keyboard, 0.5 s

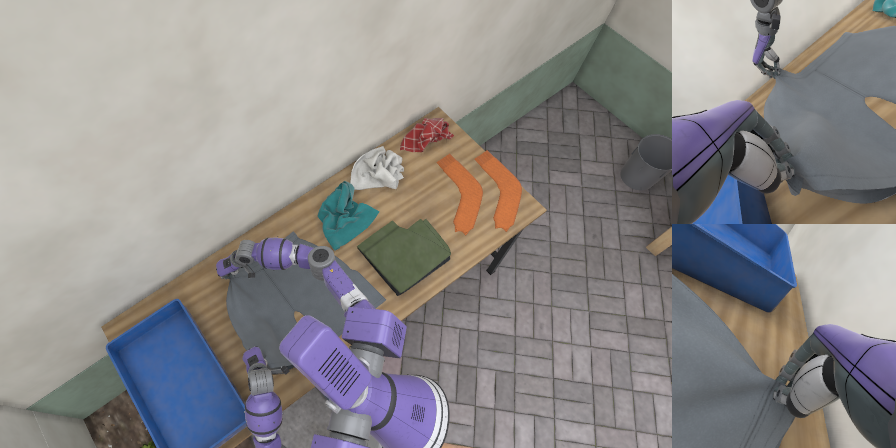R -505 1898 686, -1 100 10, -98 1 -20, 0, tips 17 45 122, 20 60 126, 4 57 125, -12 51 122. L -347 1809 329, 0 100 -1, 50 0 -86, 0, tips 16 -45 122, 21 -57 126, 5 -52 123, -12 -50 122. Base. Camera 1983, -4 90 43, 100 5 0

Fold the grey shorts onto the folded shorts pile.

R> d11 r16 w7 L> d47 r33 w36 e4
